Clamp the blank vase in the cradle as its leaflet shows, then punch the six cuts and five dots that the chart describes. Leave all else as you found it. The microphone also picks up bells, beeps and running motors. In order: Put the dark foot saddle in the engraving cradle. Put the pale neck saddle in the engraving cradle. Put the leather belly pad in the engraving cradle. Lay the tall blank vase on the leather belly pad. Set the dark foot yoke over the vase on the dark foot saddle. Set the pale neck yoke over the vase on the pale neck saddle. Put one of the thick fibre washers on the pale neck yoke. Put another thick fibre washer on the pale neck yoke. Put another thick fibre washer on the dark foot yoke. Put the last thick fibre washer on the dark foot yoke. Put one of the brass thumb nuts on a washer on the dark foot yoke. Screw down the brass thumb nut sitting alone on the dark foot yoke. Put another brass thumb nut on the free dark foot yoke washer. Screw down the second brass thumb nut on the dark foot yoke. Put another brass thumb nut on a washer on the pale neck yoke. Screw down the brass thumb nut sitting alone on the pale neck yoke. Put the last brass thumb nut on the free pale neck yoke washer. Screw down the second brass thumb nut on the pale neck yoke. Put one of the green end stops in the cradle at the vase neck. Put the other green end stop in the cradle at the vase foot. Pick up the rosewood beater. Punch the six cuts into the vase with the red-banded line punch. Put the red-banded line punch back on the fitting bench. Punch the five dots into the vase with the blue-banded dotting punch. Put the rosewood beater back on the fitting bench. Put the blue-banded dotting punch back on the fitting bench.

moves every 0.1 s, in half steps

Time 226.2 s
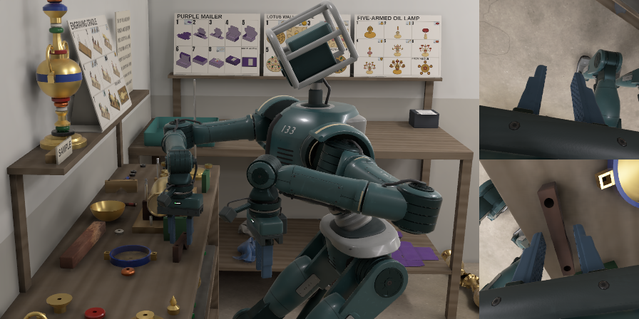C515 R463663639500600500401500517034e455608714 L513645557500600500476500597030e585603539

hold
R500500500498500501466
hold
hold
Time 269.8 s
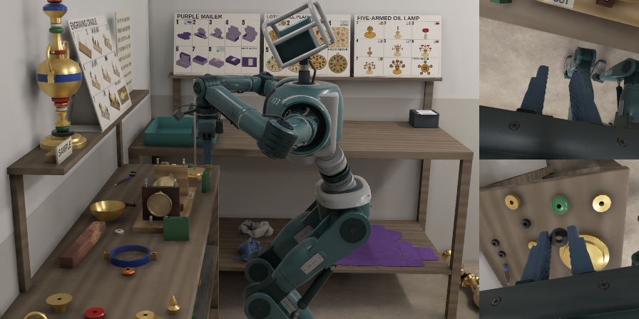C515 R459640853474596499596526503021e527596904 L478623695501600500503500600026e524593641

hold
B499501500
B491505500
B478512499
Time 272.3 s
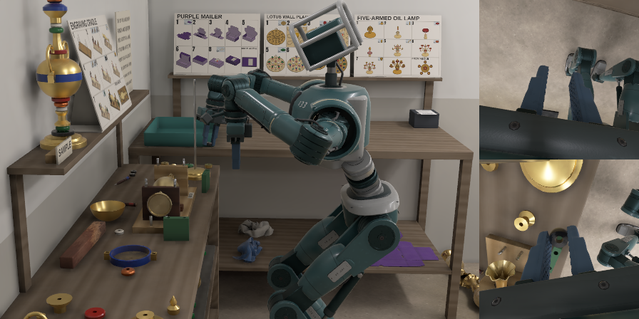C515 R472636803484599496588516544021e515589872 L498623683501600500504500600026e544594630

R481488395503466495500
R481488398503468495500
R482488399505468493500
R481488398505468493500
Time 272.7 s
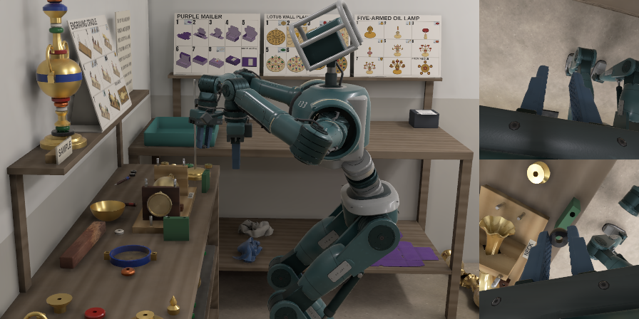C515 R469633782490599496576510565021e502587853 L498623683501600500504500600026e544594630

R479488396503466495500
R481488398503468495500
R480488401503468495500
R482488402503468495500
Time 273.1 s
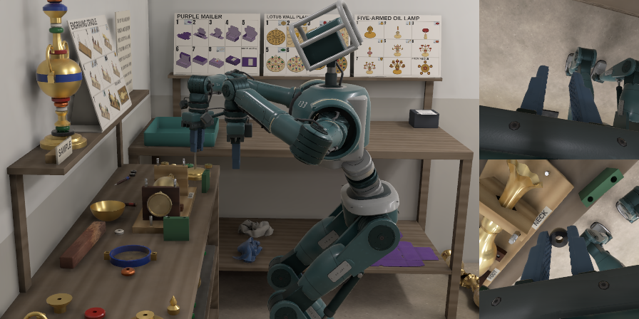C515 R465631760496600498559504581021e495585830 L498623683501600500504500600026e544594630

R485490418503470495500
R489492441502474496500
R492494470502482499500
R498498491502490499500
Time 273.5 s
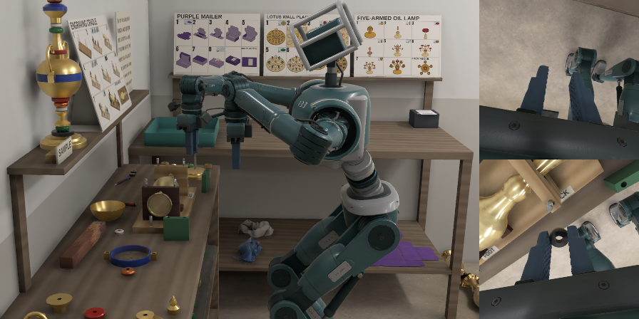C515 R462629747500600499543501590021e494585815 L498623683501600500504500600026e544594630

R500500500502494499500
hold
hold
R484504506
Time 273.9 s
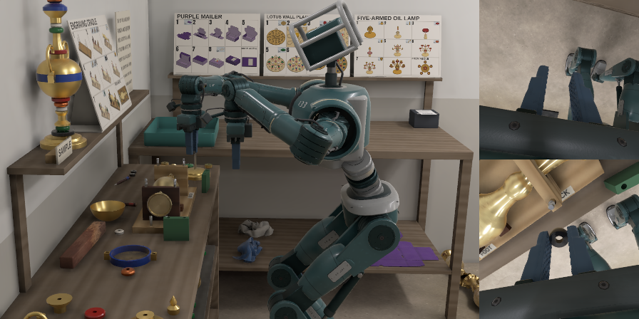C515 R463629747501600500540500592021e494585814 L498623683501600500504500600026e544594630

R469508510
R468512512500502503500
R474514509
R484516506
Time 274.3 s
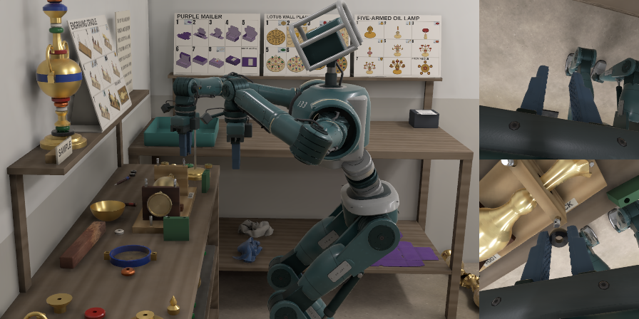C515 R457631749499600500541500591021e494586814 L498623683501600500504500600026e544594630

R491518502
R497516500
R500512500
R500512500
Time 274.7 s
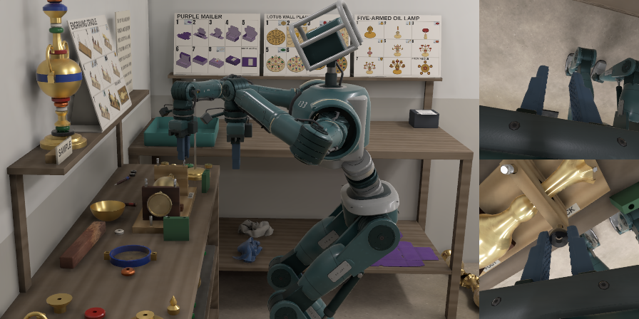C515 R456634749499600500541501591021e494588814 L498623683501600500504500600026e544594630

R500512500
hold
hold
hold
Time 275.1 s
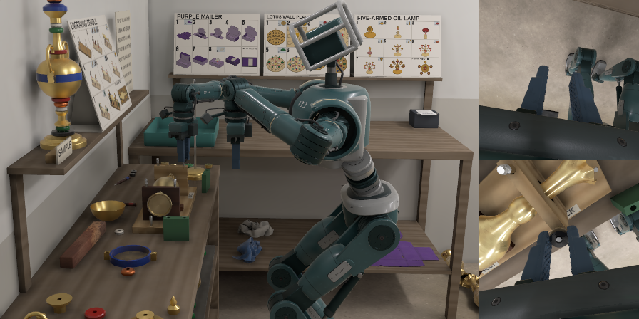C515 R456636749499600500541501591021e494588814 L498623683501600500504500600026e544594630

R500506500
R502514499
R502520499499498498500
R500518500
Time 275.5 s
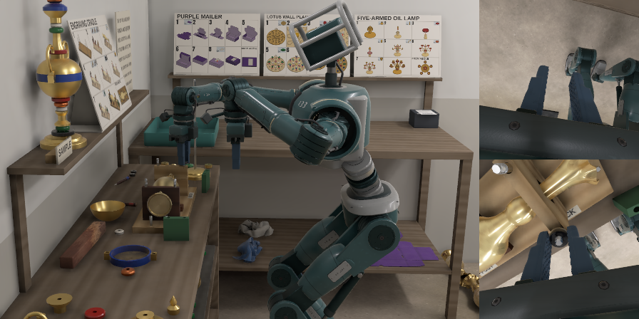C515 R456639749500600499540501592021e494590814 L498623683501600500504500600026e544594630

R500518500
R500516500
R503512500
hold
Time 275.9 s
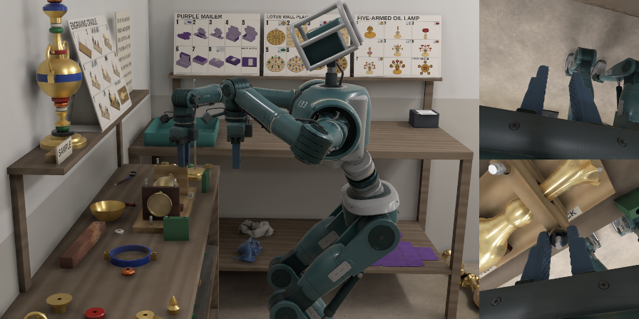C515 R456640749499600499540501592021e493591814 L499623683501600500504500600026e544594630

R502512499500500497500
hold
hold
R501508502500500500514
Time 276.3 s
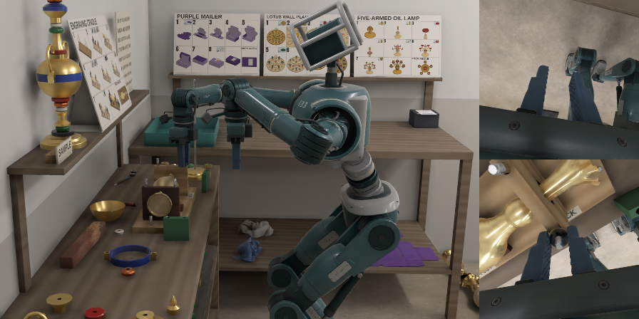C515 R456640749500600499540501592021e493591814 L499623683501600500504500600026e544594630

R501502502500500500511
R501486502
R500464503500502497507
R496442517500506500500
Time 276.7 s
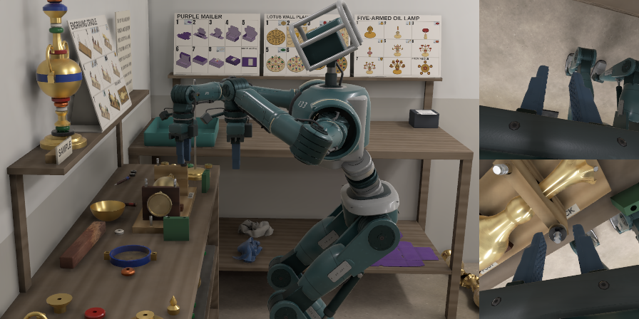C515 R456635750501600499541501591037e494589814 L498623683501600500504500600026e544594630

R490432535500512500500
R484438564500522500500
R480448584500530500500
R476454597500534500500
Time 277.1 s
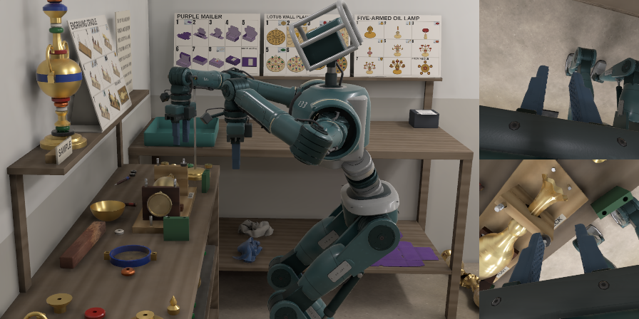C515 R452623764500600499556501583038e495583822 L498623683501600500504500600026e544594630

R477456599502536499500
R477454596502536499500
R477454596502534499500
R476454595500534500500
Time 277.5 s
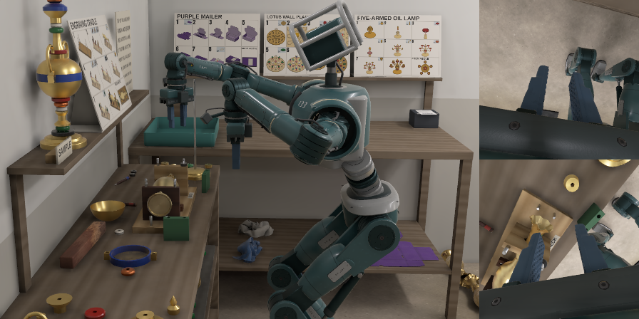C515 R447613784500600499575500566038e498579835 L498623683501600500504500600026e544594630

R476456597500534500500
R476456597503534500500e523464536
R476458597503536500500e523462530
R479468595500536500500
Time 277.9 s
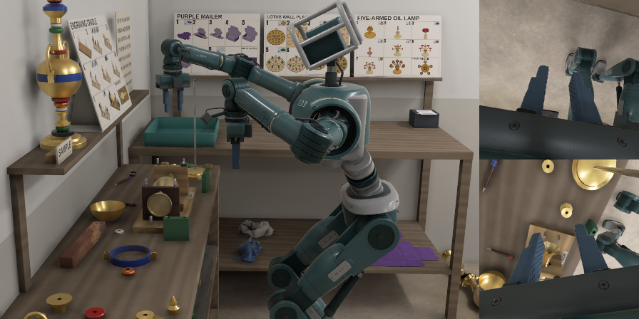C515 R442604804500600500589500545038e502572842 L499623683501600500504500600026e544593630

R480488591500536500500
R479510586502538499500
R480530578503538500500
R482558568501538502500
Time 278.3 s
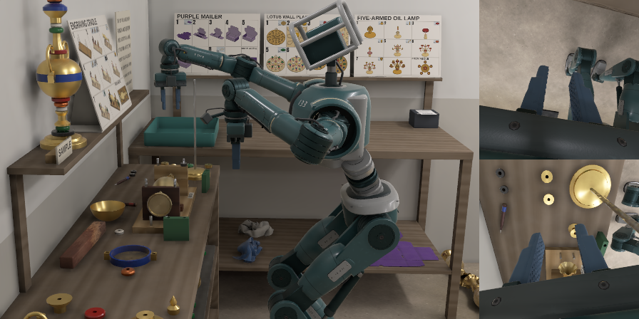C515 R438608821500600500598500519038e504574849 L498623683501600500504500600026e544593630

R485578563500536500500
R487590556500534500500
R489594552500534500500
R489596549500534500500
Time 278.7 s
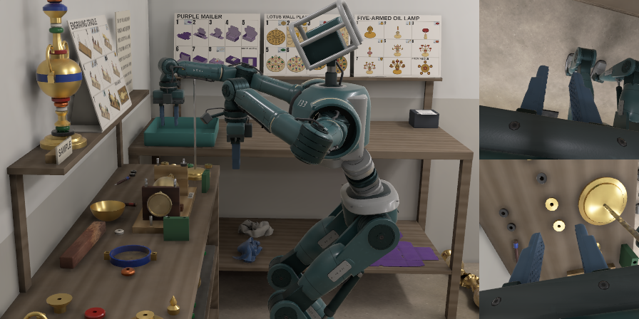C515 R435626833500600500600500494038e505582856 L498623683501600500504500600026e544593630

R489598549500534500500
R489594549501534502500
R491592548501534502500
R491580542500528500500
